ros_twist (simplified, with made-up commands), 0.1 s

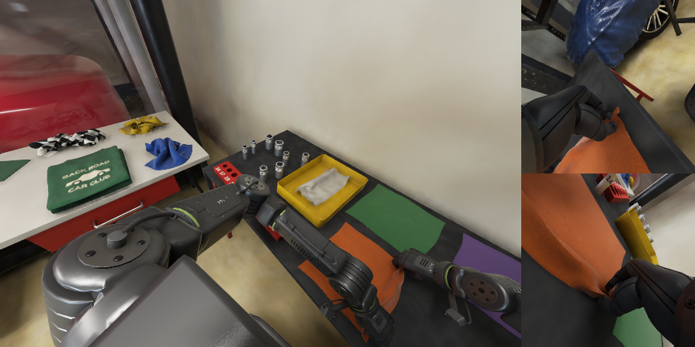R 525 -193 12, 25 -6 -97, 26 97 1, 2, tips 13 29 103, 13 50 104, 6 36 60, -8 34 52, -18 33 47. L 313 -137 11, 17 -5 -98, 26 97 -1, 0, tips 13 -32 103, 14 -47 104, 6 -37 59, -8 -34 53, -18 -33 49. Base. Head 36 44. Camera 117 48 600, 58 43 -69, 59 -81 0

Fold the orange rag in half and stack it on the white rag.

right_twist: {linear: {x: -0.002, y: -0.002, z: 0.003}, angular: {x: 0.00, y: 0.00, z: 0.00}}
right_gripper: {position: 0.010}
right_thumb: {thumb_x: 0.000, thumb_y: -0.011, thumb_z: 0.000}
right_index: {index_x: 0.000, index_y: 0.000, index_z: 0.000}
right_middle: {middle_x: 0.000, middle_y: -0.002, middle_z: 0.016}
right_ring: {ring_x: 0.000, ring_y: 0.000, ring_z: 0.010}
right_little: {little_x: 0.000, little_y: 0.000, little_z: 0.000}
left_twist: {linear: {x: 0.000, y: 0.000, z: 0.000}, angular: {x: 0.00, y: 0.00, z: 0.00}}
left_gripper: {position: 0.013}
left_thumb: {thumb_x: 0.000, thumb_y: 0.013, thumb_z: 0.000}
left_index: {index_x: 0.000, index_y: -0.015, index_z: 0.001}
left_middle: {middle_x: 0.000, middle_y: 0.000, middle_z: 0.000}
left_ring: {ring_x: 0.000, ring_y: 0.000, ring_z: 0.000}
left_little: {little_x: 0.000, little_y: 0.000, little_z: 0.000}
cmd_vel: {linear: {x: 0.000, y: 0.000}, angular: {z: 0.00}}
head: {pan: 0.00, tilt: 0.00}
